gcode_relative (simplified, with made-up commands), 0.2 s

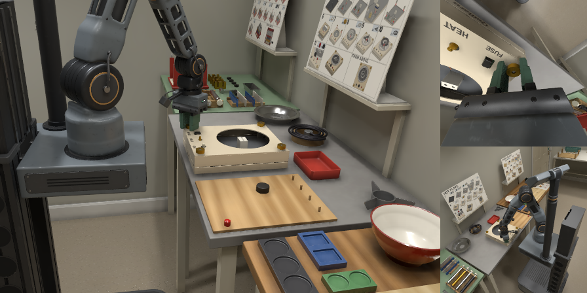R 318 184 73, 0 -1 -100, -75 66 0, 24. Base. Camera 178 -964 501, 19 90 -40, 98 -19 5

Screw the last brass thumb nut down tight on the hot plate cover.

G91 G1 X0.0 Y0.0 Z1.0 A0.0 B0.0 C0.0 S39.0
